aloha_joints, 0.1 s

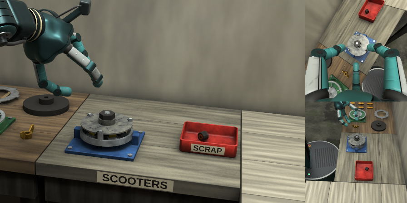R joints 68 -9 115 50 -48 104, 314 -357 160, 35 -54 -77, -86 14 -49, 64, tips 0 -40 152, 35 20 152, -35 20 152. Torso joints 793. Base. Camera -639 -407 489, 93 -9 -37, -8 -100 5
[1.179, -0.161, 2.007, 0.879, -0.833, 1.815, 0.43, 0.000, -0.040, 0.152, 0.035, 0.020, 0.152, -0.035, 0.020, 0.152, 0.793, 0.000, 0.000, 0.000]

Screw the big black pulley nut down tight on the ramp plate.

done
